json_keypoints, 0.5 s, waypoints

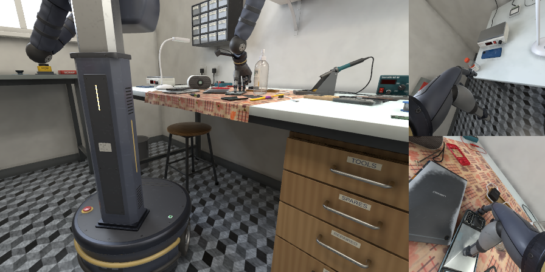R 264 -475 776, -3 1 -100, 95 -31 -4, 96, tips 16 -9 123, 23 98 126, 6 106 125, -10 40 66, -21 39 60. L 393 290 961, 0 0 -100, -100 0 0, 96, tips 15 12 123, 23 -106 124, 6 -106 125, -10 -40 67, -21 -39 60. Base. Camera -811 -434 856, 95 12 -29, 12 -99 0
{"right": {"points": [267.6, -475.7, 896.3, 208.5, -456.6, 778.4, 318.7, -492.4, 774.3], "thumb": [16.1, -8.8, 123.0], "index": [23.2, 98.2, 126.2], "middle": [6.5, 105.9, 125.3], "ring": [-10.2, 40.1, 66.2], "little": [-21.3, 39.5, 59.8]}, "left": {"points": [392.9, 290.2, 1080.8, 334.6, 290.1, 960.9, 450.6, 290.0, 960.6], "thumb": [15.1, 12.3, 123.0], "index": [23.2, -105.6, 124.3], "middle": [6.1, -106.2, 125.3], "ring": [-9.5, -40.3, 66.6], "little": [-21.1, -38.7, 60.0]}, "base": [0.0, 0.0, 0.000]}

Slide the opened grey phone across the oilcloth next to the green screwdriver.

{"right": {"points": [258.4, -474.2, 893.1, 200.3, -453.9, 775.2, 308.1, -491.9, 771.1], "thumb": [18.1, -7.6, 122.8], "index": [22.3, 96.0, 126.7], "middle": [6.2, 106.1, 125.4], "ring": [-10.4, 40.2, 66.0], "little": [-21.0, 39.5, 59.9]}, "left": {"points": [393.0, 289.6, 1080.9, 334.8, 289.5, 961.0, 450.8, 289.4, 960.8], "thumb": [15.0, 12.0, 123.1], "index": [23.1, -105.7, 124.2], "middle": [6.2, -106.2, 125.3], "ring": [-9.5, -40.3, 67.2], "little": [-21.3, -39.2, 60.1]}, "base": [0.3, 0.0, 0.001]}
